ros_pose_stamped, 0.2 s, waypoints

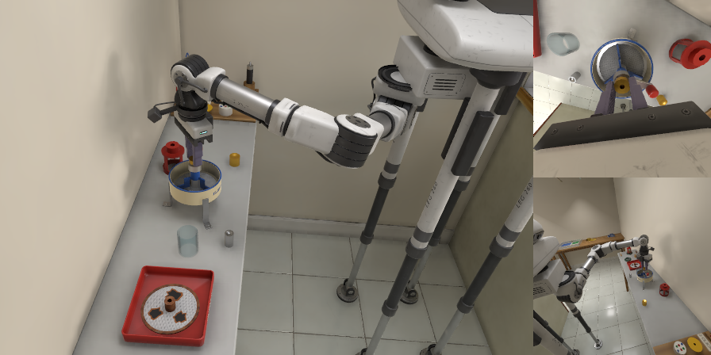R 764 130 166, 0 -1 -100, 48 -87 1, 25. Camera 684 981 801, -9 -77 -63, -100 6 7
pose: {position: {x: 0.7638, y: 0.1305, z: 0.1664}, orientation: {x: 0.968, y: 0.250, z: -0.002, w: 0.004}}
gripper: {position: 0.0250}

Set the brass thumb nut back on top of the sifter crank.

pose: {position: {x: 0.7655, y: 0.1293, z: 0.1634}, orientation: {x: 0.968, y: 0.252, z: 0.000, w: 0.002}}
gripper: {position: 0.0162}
